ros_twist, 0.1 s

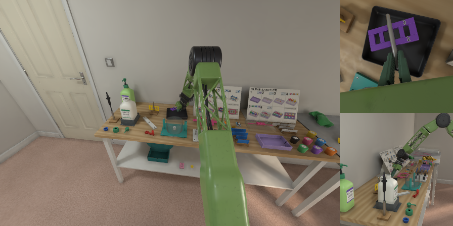R 1027 -118 68, 46 15 -88, 30 -96 -1, 11. Base. Head -12 33. Camera 27 176 718, 82 -17 -54, -21 -98 0

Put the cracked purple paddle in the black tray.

twist: {linear: {x: 0.002, y: -0.010, z: -0.005}, angular: {x: 0.01, y: -0.01, z: 0.02}}
gripper: {position: 0.000}
cmd_vel: {linear: {x: 0.000, y: 0.000}, angular: {z: 0.00}}
head: {pan: 0.00, tilt: 0.00}
